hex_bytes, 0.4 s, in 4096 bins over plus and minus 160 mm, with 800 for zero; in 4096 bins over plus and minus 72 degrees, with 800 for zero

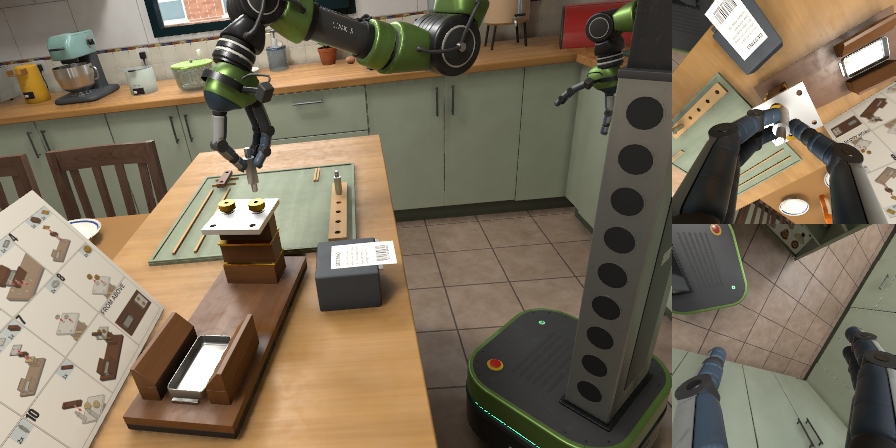R 646 431 1304, -25 91 34, -54 -42 73, 126, tips 0 -75 146, 12 74 147, -12 74 147. L -173 252 722, 0 100 1, -70 1 -71, 8, tips 0 13 145, 12 -11 147, -12 -13 147. Base. Camera 1386, -5 47 88, 99 11 0

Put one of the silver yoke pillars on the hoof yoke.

8047FE7FF80080080000080080080080080080080080080083688B9317FE8037DCFFF800800800800800800800800800800800800
